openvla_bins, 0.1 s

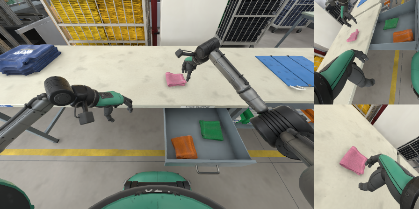R 169 -173 612, 0 62 78, -5 -78 62, 64, tips 15 8 125, 24 86 126, 6 86 125, -10 40 66, -21 39 60. L -155 42 451, 0 62 78, -76 51 -40, 67, tips 15 -6 124, 24 -88 125, 6 -88 125, -10 -40 66, -21 -39 60. Base. Head 0 45. Camera 1282, 0 -61 -79

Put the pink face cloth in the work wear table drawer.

121 121 137 128 128 128 171 128 128 128 128 128 128 128 128 128 128 128 128 128 128 128 128 128 128 128 128 128 178 128 128 128 128 128 128 128 128 128 128 128 128 128 128 128 128 128 128 128 128
